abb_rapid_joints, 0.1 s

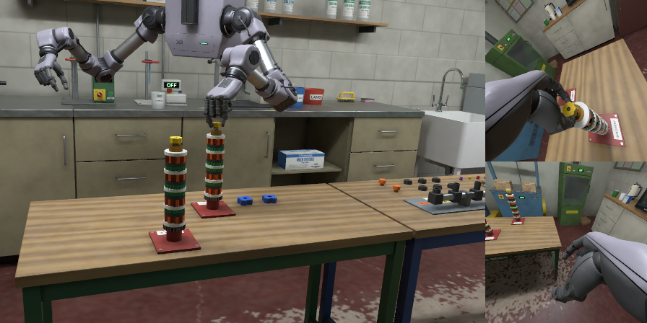R joints 13 45 115 73 -82 16, 483 -316 323, -18 42 -89, 95 31 -5, 40, tips 15 9 124, 24 84 126, 5 43 74, -11 40 66, -27 38 59. L joints 10 37 115 39 -83 4, 504 394 279, -1 1 -100, -98 21 1, 11, tips 14 -27 124, 22 -64 125, 5 -44 70, -11 -40 62, -27 -38 56. Torso joints 622. Base. Camera 1644 1095 493, -86 -46 -24, -48 87 6
T_ROB_R: MoveAbsJ [13.3,44.9,115.3,72.7,-82.4,16.1], vmax, fine, tool0;
T_ROB_R: g_MoveTo 39.9;
T_ROB_R: Set_thumb [15.2,8.6,124.3];
T_ROB_R: Set_index [23.8,83.7,125.5];
T_ROB_R: Set_middle [5.0,43.2,74.1];
T_ROB_R: Set_ring [-11.3,40.0,65.8];
T_ROB_R: Set_little [-27.1,37.7,59.4];
T_ROB_L: MoveAbsJ [9.8,37.2,115.4,39.5,-83.1,4.2], vmax, fine, tool0;
T_ROB_L: g_MoveTo 11.4;
T_ROB_L: Set_thumb [14.1,-27.5,123.8];
T_ROB_L: Set_index [22.0,-64.2,125.3];
T_ROB_L: Set_middle [5.0,-43.7,69.8];
T_ROB_L: Set_ring [-11.4,-40.2,61.7];
T_ROB_L: Set_little [-27.1,-37.6,56.3];
Set_torso [622.3];
Set_base [0.0,0.0,0.0];

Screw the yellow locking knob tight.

T_ROB_R: MoveAbsJ [13.3,44.9,115.3,72.6,-82.5,16.1], vmax, fine, tool0;
T_ROB_R: g_MoveTo 39.5;
T_ROB_R: Set_thumb [15.1,8.7,124.3];
T_ROB_R: Set_index [23.3,83.9,125.5];
T_ROB_R: Set_middle [5.0,43.3,73.4];
T_ROB_R: Set_ring [-11.4,40.4,66.0];
T_ROB_L: MoveAbsJ [15.5,42.7,106.6,64.4,-84.7,-25.5], vmax, fine, tool0;
T_ROB_L: g_MoveTo 0.0;
T_ROB_L: Set_thumb [16.6,-43.8,119.2];
T_ROB_L: Set_index [21.0,-47.4,119.5];
T_ROB_L: Set_middle [5.0,-43.7,66.8];
T_ROB_L: Set_ring [-11.4,-40.2,58.7];
T_ROB_L: Set_little [-27.1,-37.7,55.1];
